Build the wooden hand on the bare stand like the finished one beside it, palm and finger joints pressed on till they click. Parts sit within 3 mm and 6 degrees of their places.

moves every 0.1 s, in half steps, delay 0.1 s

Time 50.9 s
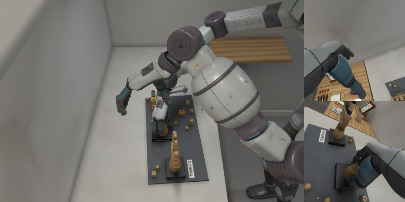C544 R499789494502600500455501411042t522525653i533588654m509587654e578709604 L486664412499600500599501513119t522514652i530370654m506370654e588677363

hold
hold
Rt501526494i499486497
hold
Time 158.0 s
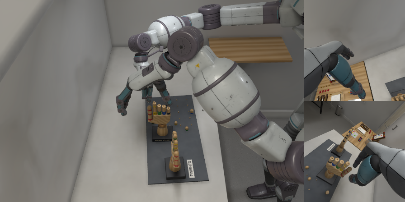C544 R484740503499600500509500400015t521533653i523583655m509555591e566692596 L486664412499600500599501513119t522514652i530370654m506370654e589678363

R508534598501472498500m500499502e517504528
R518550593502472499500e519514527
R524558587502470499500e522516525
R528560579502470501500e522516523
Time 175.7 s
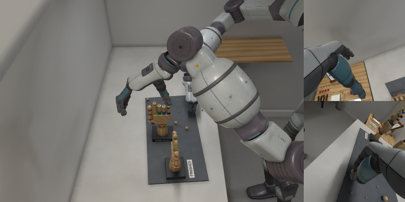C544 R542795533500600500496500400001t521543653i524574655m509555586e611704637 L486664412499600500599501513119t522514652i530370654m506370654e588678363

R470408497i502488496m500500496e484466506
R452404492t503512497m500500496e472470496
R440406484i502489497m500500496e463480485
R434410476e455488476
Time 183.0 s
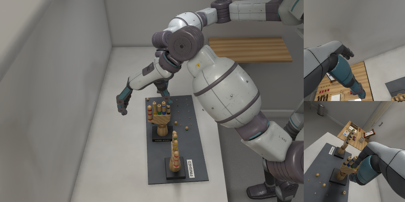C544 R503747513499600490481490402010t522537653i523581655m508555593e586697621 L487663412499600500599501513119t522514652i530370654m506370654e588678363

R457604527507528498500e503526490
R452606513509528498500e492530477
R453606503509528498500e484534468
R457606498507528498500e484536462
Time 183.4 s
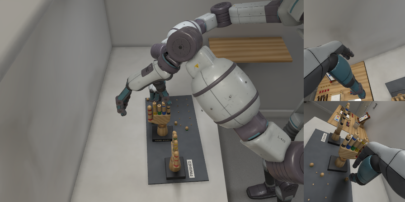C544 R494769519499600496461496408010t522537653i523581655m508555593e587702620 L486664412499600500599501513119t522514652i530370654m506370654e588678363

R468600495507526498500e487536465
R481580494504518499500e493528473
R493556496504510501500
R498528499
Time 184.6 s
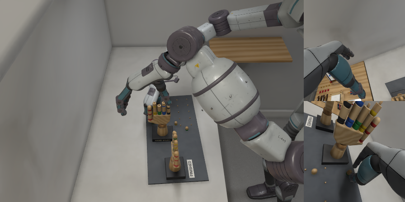C544 R488789518500600500447501415010t522537653i523581655m508555593e585710611 L486664412499600500599501513119t522514652i530370654m506370654e588678363

R500500500
hold
R498502499t500499500
R495510494t499495500i499503499
R493520489t500499500i500500499
R496528493t500499500i500501500
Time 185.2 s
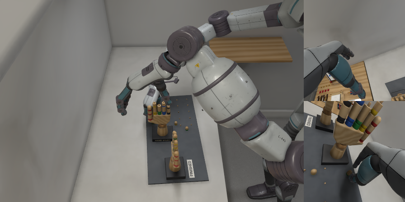C544 R488791517500600500447500415014t521534653i523581655m508555593e584711611 L486664412499600500599501513119t522514652i530370654m506370654e588678363

R499530498t500502500i500499500
R501532498t500503500i500499500
R500530500t500507499i500494499m500499498
R499522502t500502500i500497500m500499500
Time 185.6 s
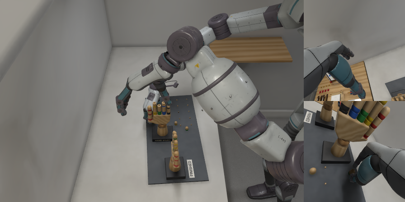C544 R487797516501600500447501415011t522537653i523581655m508555593e584714608 L486664412499600500599501513119t522514652i530370654m506370654e588678363

R500510500t500504500i501496500m500500501
R500504500i500497501
Rt500504500i501496500
Rt500501500i500499500
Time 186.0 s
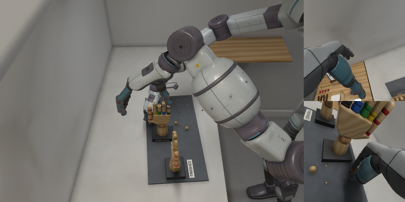C544 R487799516500600500447500415004t522541653i524576655m508554593e584715607 L486664412499600500599501513119t522514652i530370654m506370654e589678363

R500502500t500506498i501493497m500500498
Rt501512496i502487496m500499496
Rt501515495i502485495
R500496500i502487496m500500496
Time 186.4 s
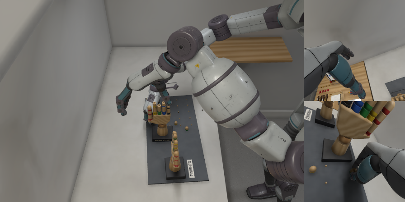C544 R487799516500600500447501415002t521542653i524575655m508554590e584715607 L486664412499600500599501513119t522514652i530370654m506370654e589678363

R500472500500498500500t502513496m500500496
R500442500500494500500t502512497i502488496m500500496
R502412501500488500500t502511497m500500496e492460521
R508398500500482500500i502489497m500500496e490454520
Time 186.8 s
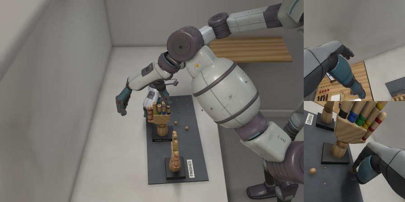C544 R487791516500600500449500414002t521542653i524574654m508554586e584713609 L486664412499600500599501513119t522514652i530370654m506370654e588678363

R513392498499480498500m500500496e492456521
R515390498499480498500t502511497m500500496e492458519
R520392496501478498500e492460514
R523390494501478498500m500501498e492458512
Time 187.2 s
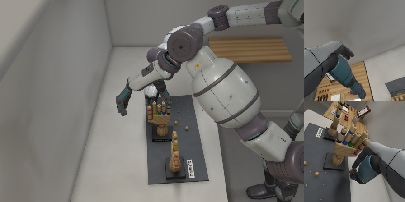C544 R490769516500600500462500408002t521542653i525575655m508554580e582704613 L486664412499600500599501513119t522514652i530370654m506370654e588678363

R526392491501478498500e491458510
R529396486501478498500e489462507
R534398477499478498500e487466502
R533402466499480498500e483468495
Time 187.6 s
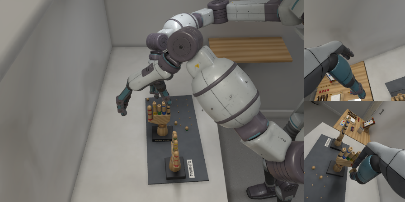C544 R496744513500600500479500402003t521542653i525575655m508555579e580694616 L486664412499600500599501513119t522514652i530370654m506370654e588678363

R526426447501480498500
R515456429501482498500
R494494423501482498500
R473520429501484498500
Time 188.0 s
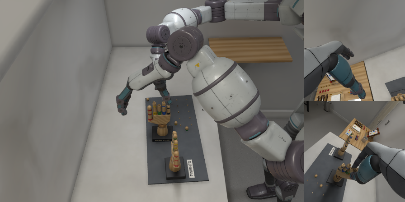C544 R499733501500600500492500400003t521542653i525575655m508555579e573691608 L486664412499600500599501513119t522514652i530370654m506370654e588678363

R474538455501490498500
R487536481500494500500
R498522499
hold
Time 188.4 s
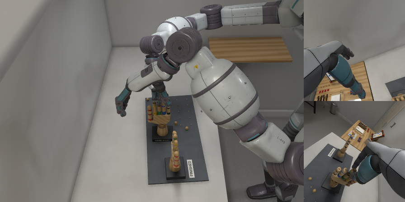C544 R496740494501600501498501400003t521542653i525575655m508555579e569694601 L486664412500600500599500513119t522514652i530370654m506370654e588678363

hold
hold
Rt503510497i501490497m500501499
R498502499
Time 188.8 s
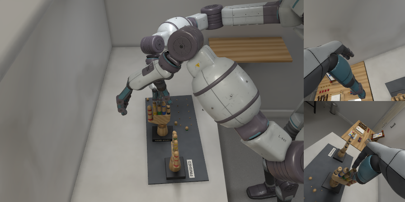C544 R496740495501600500498500400003t521542653i525575655m508555579e570695601 L486664412499600500599501513119t522514652i530370654m506370654e588678363

R498500501
R498500501
hold
hold
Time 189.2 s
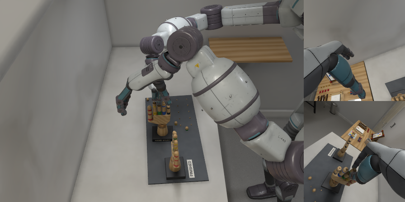C544 R496740495501600500498500400003t522542653i524575655m508556578e570695601 L486664412499600500599501513119t522514652i530370654m506370654e588678363

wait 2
R502502501
R504504501
R504508501
R500508500e501496502
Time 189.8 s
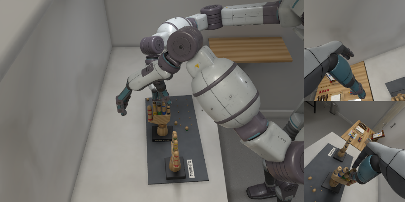C544 R496741495501600500498500400003t522542653i524575655m508556578e570695601 L486664412499600500599501513119t522514652i530370654m506370654e588678363

R500508500
R498506499
R500508500
R500506500
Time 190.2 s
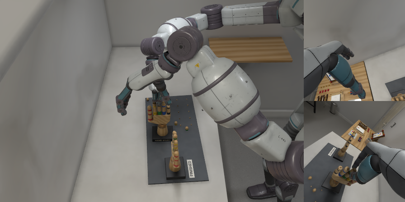C544 R496742495501600500498500400003t522542653i524575655m508556578e570695601 L486664412499600500599501513119t522514652i530370654m506370654e589678363

hold
R500502500
hold
hold
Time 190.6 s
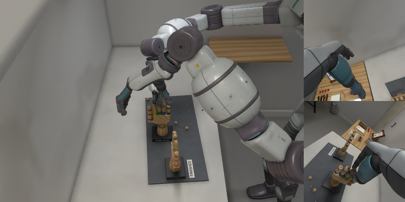C544 R496743495501600500498500400003t522542653i524575655m508556578e570695601 L486664412499600500599501513119t522514652i530370654m506370654e589678363

hold
hold
R502500501
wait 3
Rt501505499i501495499
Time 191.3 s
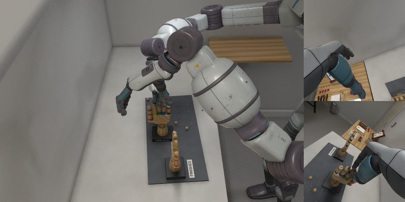C544 R496743495501600500498500400003t522542653i524575655m508556578e570695601 L486664412499600500599501513119t522514652i530370654m506370654e589678363

Rt499500500i500499500
Rt500499500i500501500
hold
Rt501499500i500501500
Ri500501500
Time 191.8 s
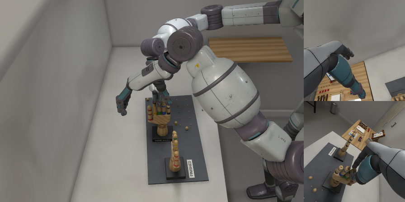C544 R496743495501600500498500400006t522540653i524576655m508556578e570695601 L486664412499600500599501513119t522514652i530370654m506370654e589678363

Rt500497500i499503500
hold
Rm500500502
Rm500499506
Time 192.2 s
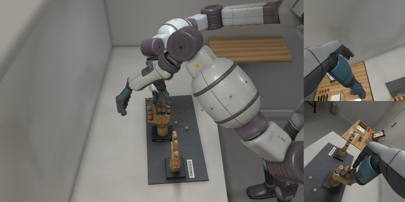C544 R496743495501600500498500400010t522537653i523579655m508556578e570695601 L486664412499600500599501513119t522514652i530370654m506370654e589678363

Rt499499500m500498510
Rm500499505
Rm500498505
Rm500499504
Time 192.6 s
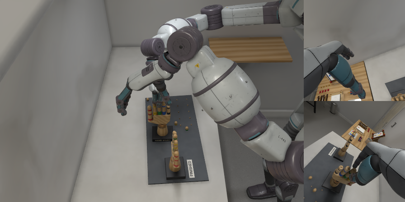C544 R496743495501600500498500400010t522537653i523580655m508554587e570695601 L486664412499600500599501513119t522514652i530370654m506370654e589678363

R499486502498500499500m500499504
R501464504m500500503
R500456513492500500500m500501502
R499468525485500502500
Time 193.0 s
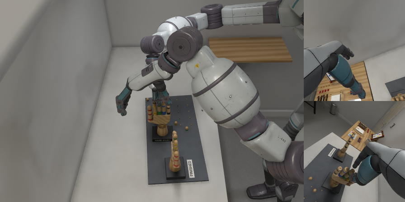C544 R496738495501600499498499400010t521536653i523580655m509553591e570695602 L486664412499600500599501513119t522514652i530370654m506370654e588678363

R499490531481502501500m500501501
R500502527481500501500m500501501
R499510516487500500500
R498512508
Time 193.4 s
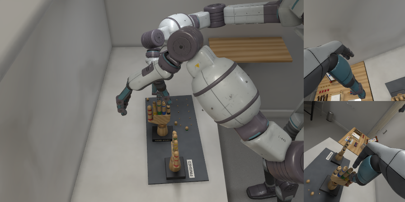C544 R496736500500599486498486401010t521536653i523580655m509554593e575697607 L486664412499600500599501513119t522514652i530370654m506370654e589678363

R500512500
R501514498
R500522500
R499524502
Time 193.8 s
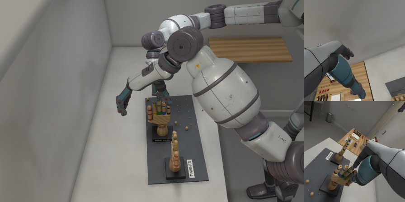C544 R496738500500599485497485401011t521536653i523580655m509554593e576698608 L486664412499600500599501513119t522514652i530370654m506370654e589678363

R499526502
R499526502
hold
hold
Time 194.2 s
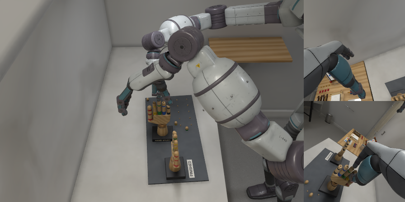C544 R496739500499599484497484401011t521536653i523580655m509555593e576699608 L487664412499600500599501513119t522514652i530370654m506370654e589678363

hold
R499502502e495488503
R498486506
R493488523
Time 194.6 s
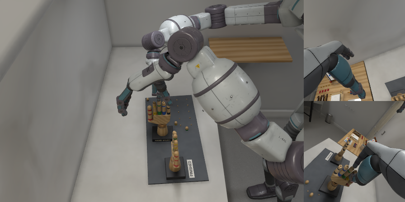C544 R496738500500599484497484401011t521536653i523581655m509555593e576699608 L486665412500600500599500513119t522514652i530370654m506370654e589678363

R489498545504500499500
R484526566504500499500
R481550578506500500500
R480564582506500500500e520506518
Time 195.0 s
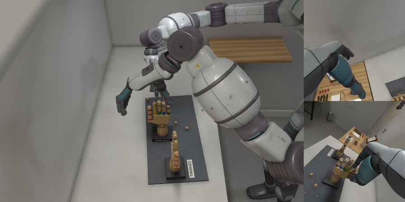C544 R493742513500599488497488401010t521536653i523580655m509555593e579698612 L486664412499600500599501513119t522514652i530370654m506370654e588678363

R478570579506502500500e518506516
R479572577506502500500e515510513
R482574576506500500500
R482574574506500500500
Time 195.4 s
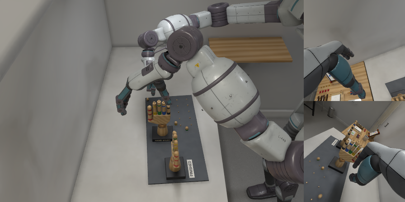C544 R489755527500600491497491400010t521536653i523580655m509555593e581699614 L486664412499600500599501513119t522514652i530370654m506370654e589677363

R480570573506502500500
R482574574506502500500
R482576574506500500500
R480574573508500500500e498510491
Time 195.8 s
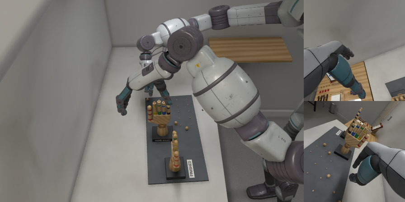C544 R485770543501600494496494400010t521536653i523580655m509555593e583704615 L486664412499600500599501513119t522514652i530370654m506370654e588678363

R481574571e495510488
R481570571506502500500
R485568564506500500500
R489554545506500502500
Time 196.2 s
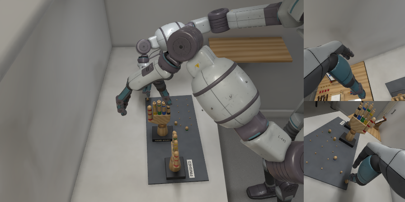C544 R481785558501600498496498400010t521536653i523580655m509555593e582707612 L486664412499600500599501513119t522514652i530370654m506370654e588678363

R494540525
R500522508
R500508500
hold
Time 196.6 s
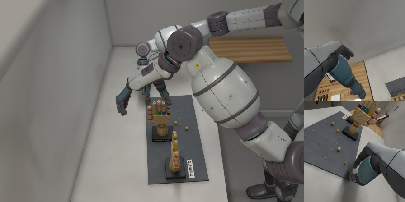C544 R480792563501600500496500400010t521536653i523580655m509555593e582709609 L486664412499600500599501513119t522514652i530370654m506370654e588678363

hold
R498512493t500498500i500501500
R498522487t500499500
R498526487
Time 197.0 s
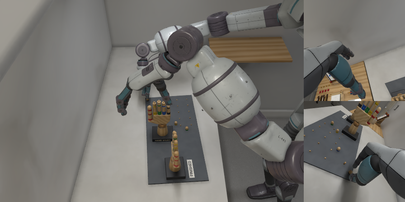C544 R480794562501600500496500400012t521535653i523580655m509555593e581711607 L486664412499600500599501513119t522514652i530370654m506370654e588678363

R499522496t500502500i500497500
R501522498
R502522501t501506499i501493498m500500498
R500516500t500502500i500497500m500499500
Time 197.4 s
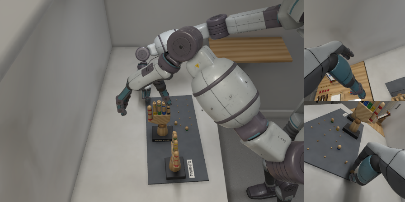C544 R480799561501600500496500400009t521537653i523578655m509555593e581712605 L486664412499600500599501513119t522514652i530370654m506370654e588678363

R499510502t500503500i501496500m500500501
Rt499502501i500498501m500500501
R500502500t500503500i501495500
Rt500504500i501495500
